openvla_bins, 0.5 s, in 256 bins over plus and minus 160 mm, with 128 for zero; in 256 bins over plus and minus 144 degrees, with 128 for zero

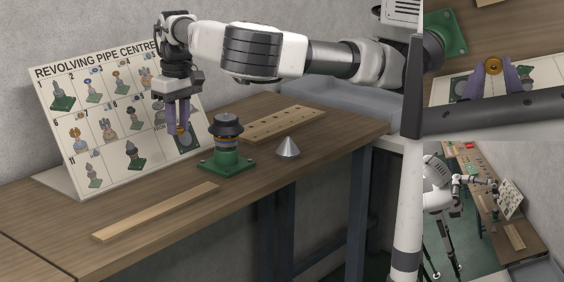R -74 -31 1552, 1 93 37, -68 27 -68, 27. Base. Camera 1524, -2 -93 -37

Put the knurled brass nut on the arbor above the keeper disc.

171 93 139 128 111 121 48 128 128 128
